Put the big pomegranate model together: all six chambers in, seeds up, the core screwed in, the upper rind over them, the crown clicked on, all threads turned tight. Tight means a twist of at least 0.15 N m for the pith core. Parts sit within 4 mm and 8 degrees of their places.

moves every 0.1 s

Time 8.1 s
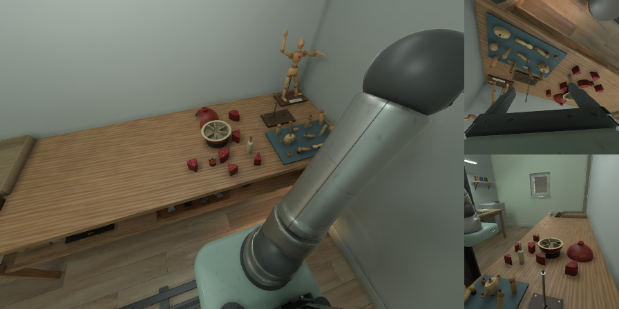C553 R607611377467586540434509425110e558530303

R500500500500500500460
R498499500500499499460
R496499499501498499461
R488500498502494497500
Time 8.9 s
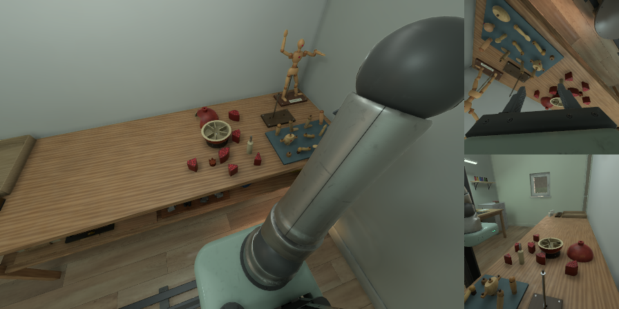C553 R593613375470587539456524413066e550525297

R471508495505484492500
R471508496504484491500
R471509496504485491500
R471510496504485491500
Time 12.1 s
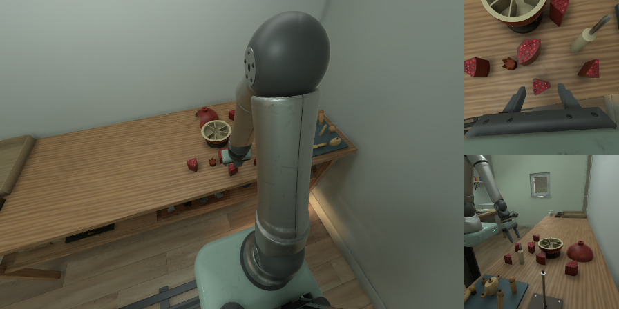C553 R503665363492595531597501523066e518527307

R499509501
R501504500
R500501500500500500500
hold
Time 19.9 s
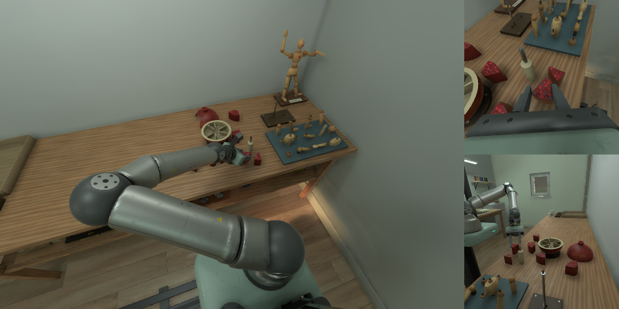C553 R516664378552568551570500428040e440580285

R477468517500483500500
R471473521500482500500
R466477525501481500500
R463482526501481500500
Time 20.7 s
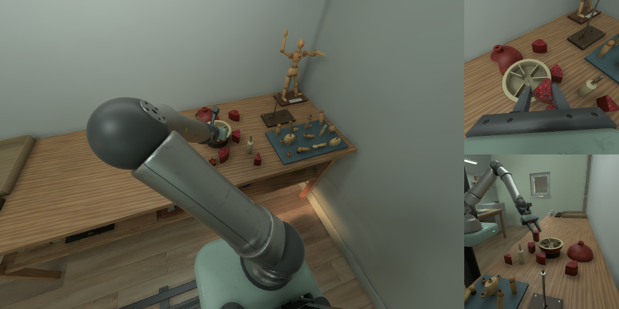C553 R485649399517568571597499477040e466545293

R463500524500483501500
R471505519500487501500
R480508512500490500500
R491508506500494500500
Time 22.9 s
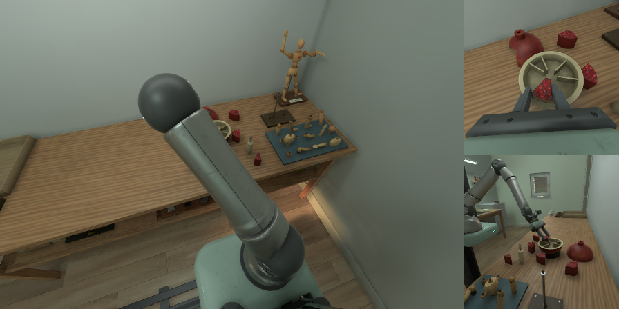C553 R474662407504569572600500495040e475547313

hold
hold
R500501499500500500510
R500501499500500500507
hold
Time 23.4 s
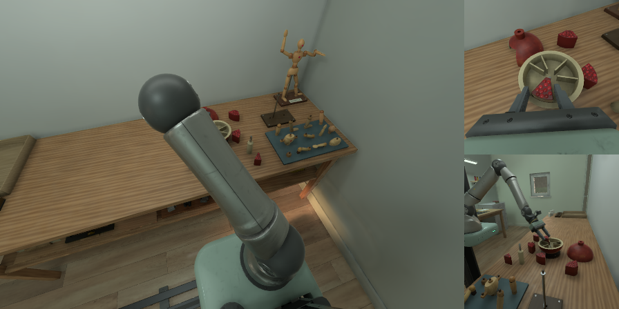C553 R474663407504569572600500496049e475548313

hold
hold
hold
R500496501
R500492501
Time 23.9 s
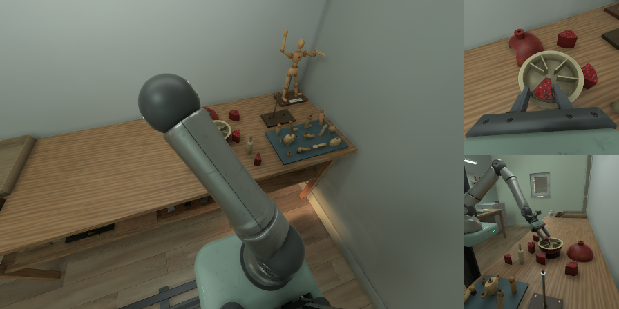C553 R474662407504569572600500495047e475547313

R501483500
R503476501500500500539
R507479502498498498500
R511486504496496494500
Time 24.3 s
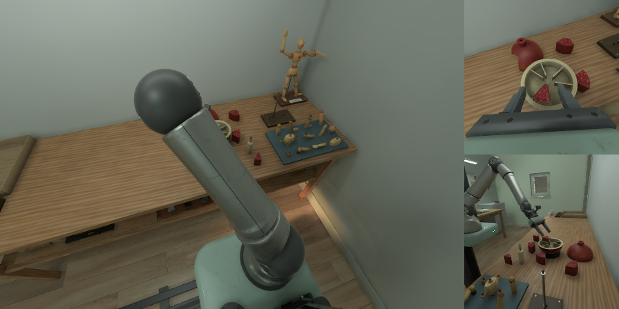C553 R476654408503570572600498497080e477543308

R512491505494495490500
R512494505493493487500
R513496505492491486500
R514497504491491487500
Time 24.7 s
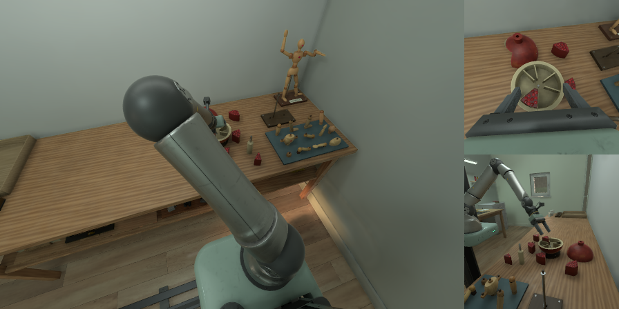C553 R481650410509576565598481509086e473545305

R513499504490491487500
R513499505491491487500
R514500505491491487500
R514500504490491488500
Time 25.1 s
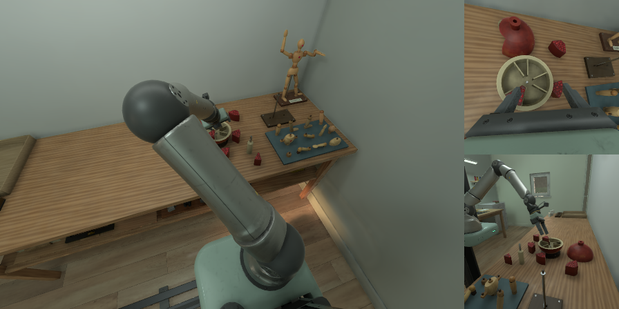C553 R487650412517582555590464526086e471547308

R514500504490490488500
R514501504489490488500e499507510
R513502504489490489500e500508512
R513503504489490490500e503507513
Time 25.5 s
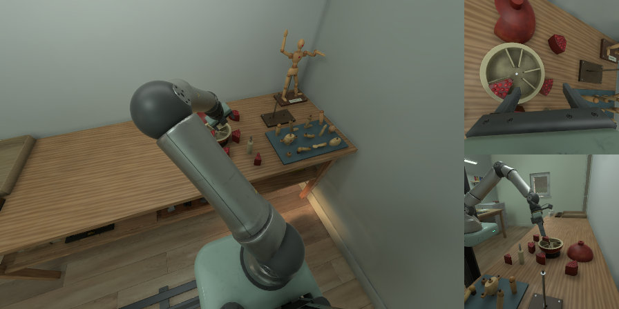C553 R494650414524587544577455546086e472550312

R514503504489490490500
R513504504489489490500
R513504504488489490500
R513505504488490491500
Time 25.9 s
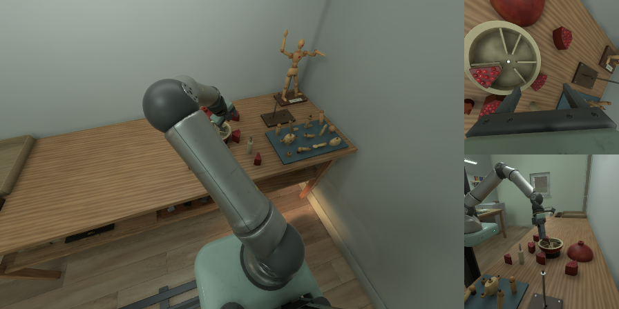C553 R500652415532589533560455566086e473553319

R512507504488490492500
R512507504488489492500
R511508504488489492500
R510509503487489492500
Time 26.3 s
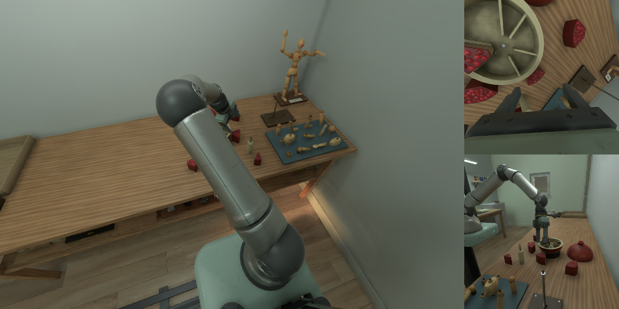C553 R505655417539590522542462582086e476557326

R510510502487489493500
R509511502487490493500
R507512501486490493500
R505513501486489494500
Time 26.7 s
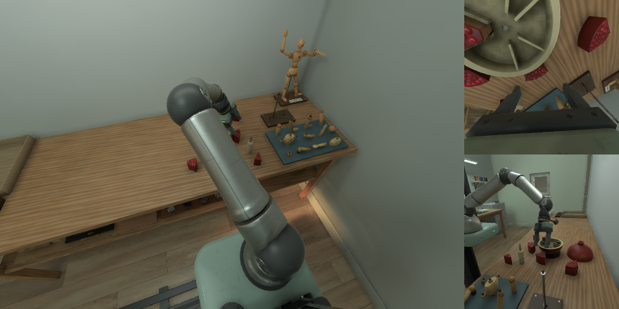C553 R509660418546588509524477594086e478564333

R505512500486489495500
R503513499487490495500e500518513
R501514499489492496500e498518511
R501513499491494497500
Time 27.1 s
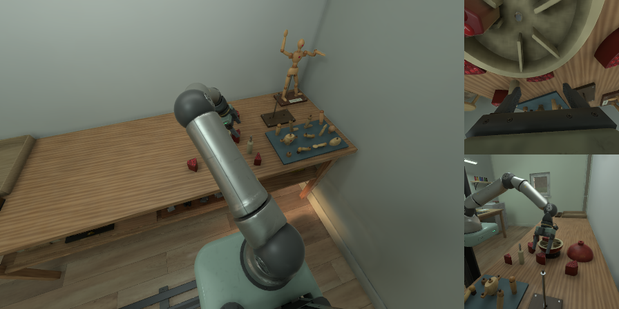C553 R510666418552585500508496600086e478572339

R501510500
R500506500
R500502499500500500500
hold
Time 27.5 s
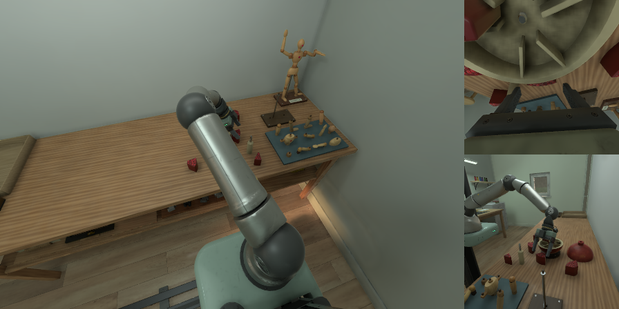C553 R510669417553585497505500600086e478574340

hold
R500501500
R501504500
R502506500
R501506500
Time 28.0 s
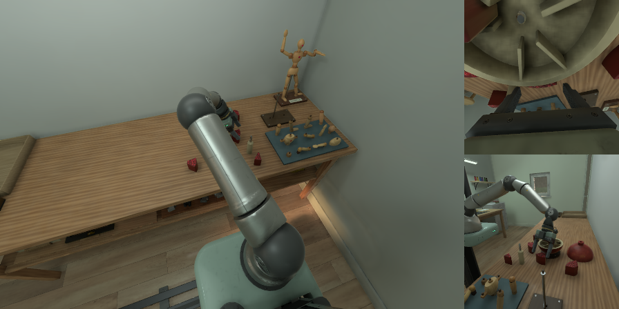C553 R511671417553585497505500600086e478575341

R501505500
R501505500
R501505500
R501506500
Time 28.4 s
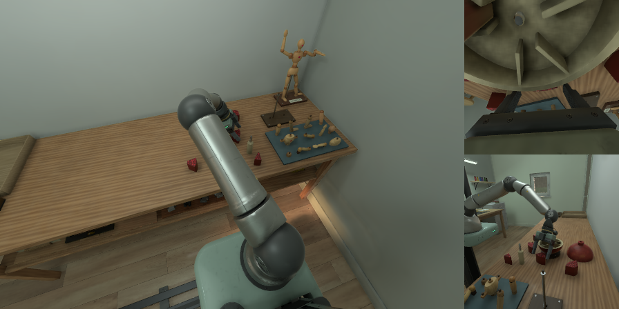C553 R511673418553585497505500600086e478576342

R501506500
R501505500
R501503500
hold
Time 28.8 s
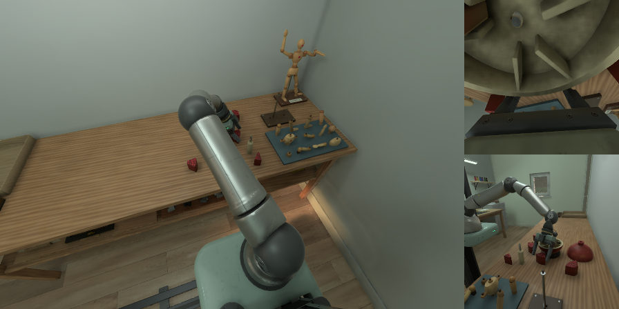C553 R512675417553585497505500600086e478577342

hold
R500500500500500500460
R500500500500500500460
R500500500500500500460
R500500500500500500490
R500500500500500500490
R500500500500500500490
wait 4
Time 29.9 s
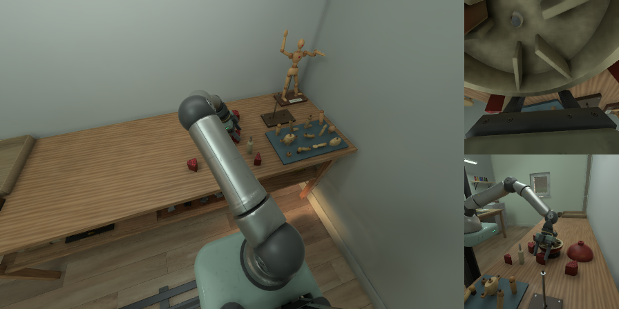C553 R512675417553585497505500600065e478577342

R500498500
R501494500500498500500
R503487501500494500500
R506482502500489500500
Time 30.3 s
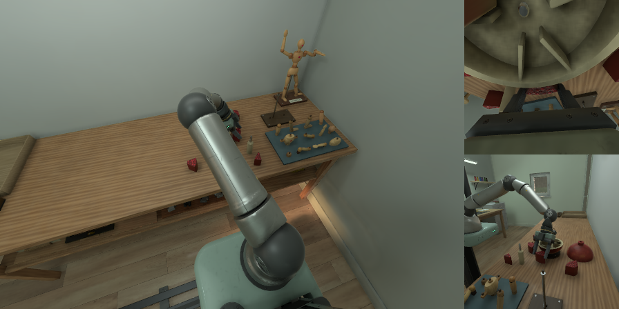C553 R513671418553585501499500600065e479574341

R507479503500485500500
R506478503500483500500
R503477504500483500500
R501477505500483500500
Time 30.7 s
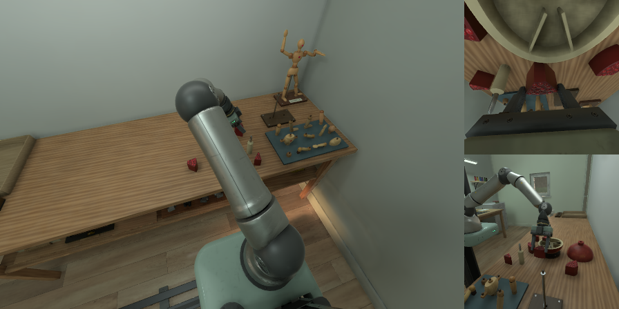C553 R515661419551585514473500596065e481564336

R497478506500483499500e504481487
R493479507500483499500e503483488
R488481508500483500500e505484489
R485483509500483500500e506486490
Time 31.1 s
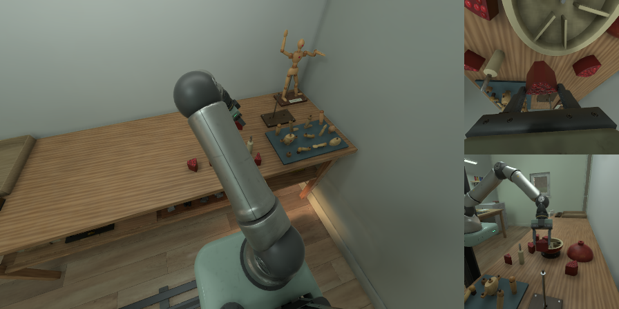C553 R511652423546585527449500586065e483555330

R481487509500483500500e505489492
R479490509500483500500e504491494
R478494508500482500500e504492495
R476496508500482501500e504494496
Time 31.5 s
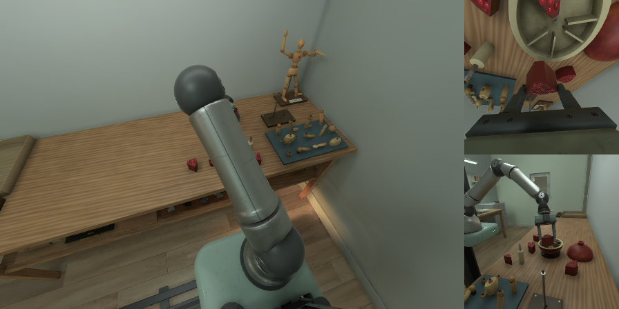C553 R501648427537585539427500568065e486551327

R476498508500483501500e504496498
R476500508500483500500
R476502507500483500500
R477505507500483500500
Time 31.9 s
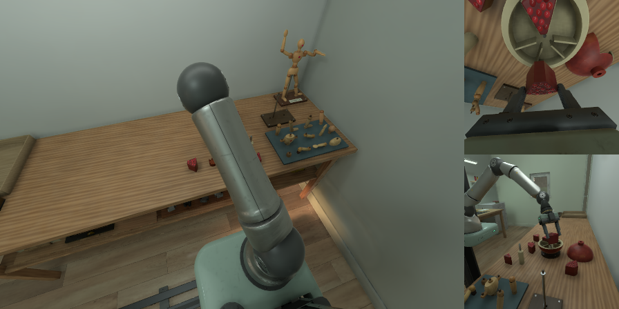C553 R491649430525585547412500547065e487550327

R482508506500485500500
R487511504500489500500
R493509501500494501500
R498505500
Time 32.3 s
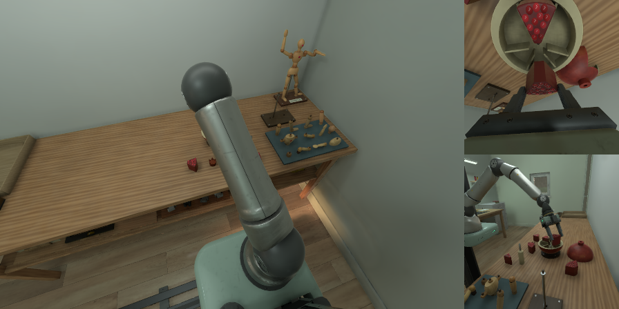C553 R486653431518585550406500534065e489551329

hold
R500500500500500500500
hold
R500500500
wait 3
R500500500
R500502500
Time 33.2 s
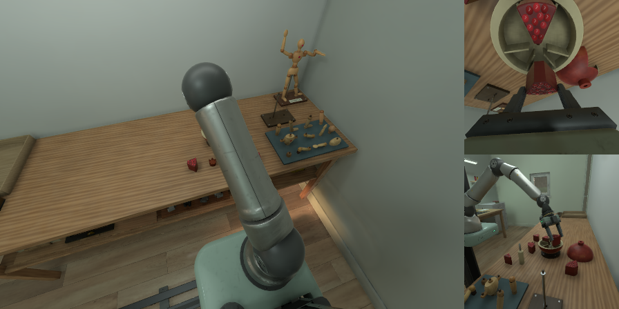C553 R486653431518585550406500534065e489551329

R500505501
R500508501500499500500
R500510500
R500510500
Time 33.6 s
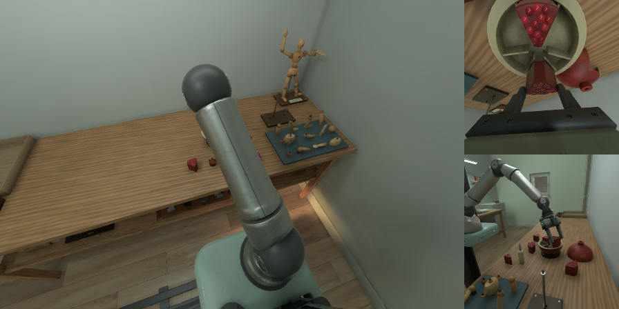C553 R486656432518585550406500533065e488553331

R500510500
R500510500
R500509500
R500509500
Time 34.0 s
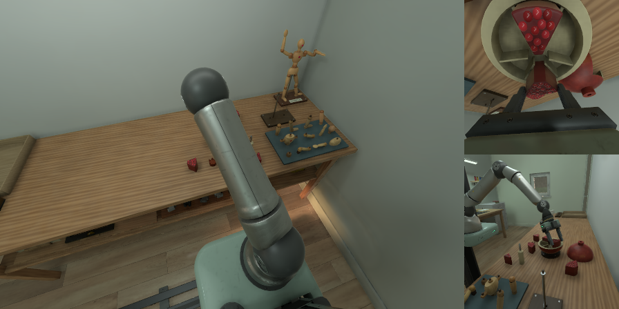C553 R486661432518585550406500533065e487555332

R500507500
R500504500
hold
hold
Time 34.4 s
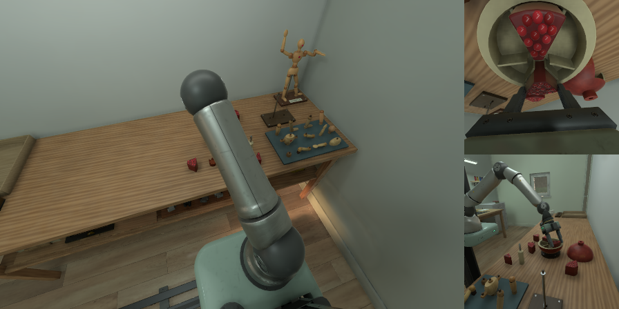C553 R486663432518585550406500533065e486556333

R500500500
hold
R500500500500500500510
R500500500500500500507
hold
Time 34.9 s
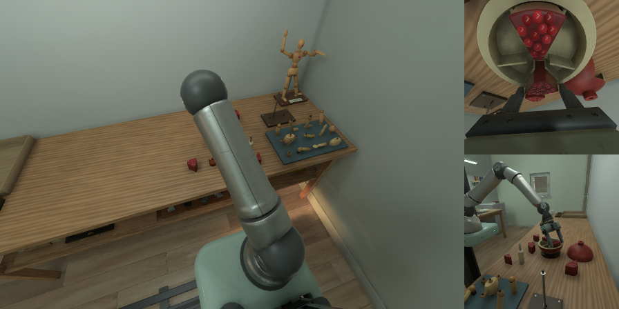C553 R486663432518585550406500533072e486556333

hold
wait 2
R500497500
R500492500
R500481499
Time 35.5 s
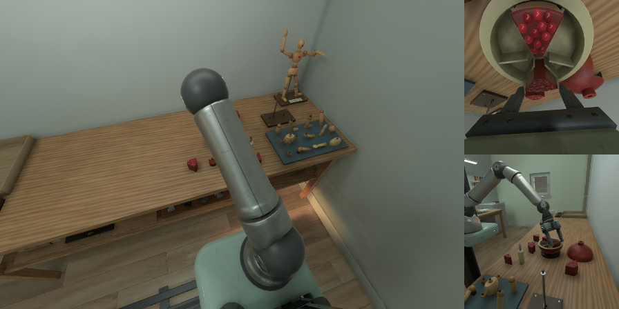C553 R486660432518585550406500533072e487555332

R502470498500500500494
R506466495500501502500
R510468492500503504500
R513474487498506509500
